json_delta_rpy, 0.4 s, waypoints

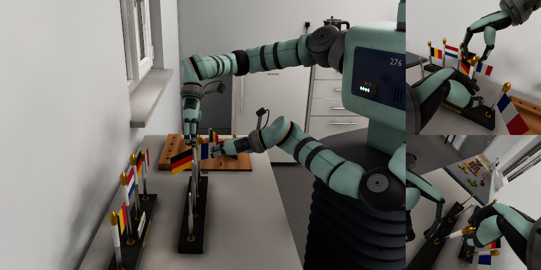R 510 -230 204, 0 -2 -100, 58 82 -1, 26, tips 13 20 104, 20 58 105, 6 59 105. L 431 -232 153, 17 -83 -53, -98 -20 0, 13, tips 13 -27 104, 18 -52 106, 4 -52 105. Base. Camera 841 601 589, -37 -85 -38, -92 40 -1

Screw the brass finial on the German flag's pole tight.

{"right": {"position": {"x": 1.3, "y": 1.6, "z": -0.2}, "rotation": {"roll": 0.5, "pitch": 0.1, "yaw": 49.7}, "thumb": {"thumb_x": 0.2, "thumb_y": 0.2, "thumb_z": 0.0}, "index": {"index_x": 0.0, "index_y": -0.1, "index_z": 0.0}, "middle": {"middle_x": 0.0, "middle_y": 0.1, "middle_z": 0.0}}, "left": {"position": {"x": 0.1, "y": -0.1, "z": -0.2}, "thumb": {"thumb_x": -0.1, "thumb_y": -0.4, "thumb_z": 0.2}, "index": {"index_x": 0.0, "index_y": 0.1, "index_z": 0.0}, "middle": {"middle_x": 0.0, "middle_y": -0.2, "middle_z": 0.1}}, "base": {"forward": -0.1, "left": 0.0, "turn_left": 0.0}}
